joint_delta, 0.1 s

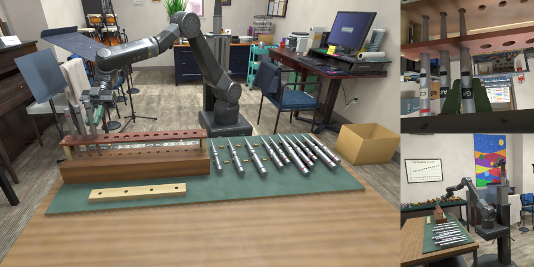R joints 65 45 53 59 53 -77, 473 -615 213, 85 -20 -49, 23 97 0, 17. Torso joints 359. Base. Camera 1214 -416 541, -85 19 -48, 22 98 0

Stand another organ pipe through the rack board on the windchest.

R500502503503497494491 B500500500
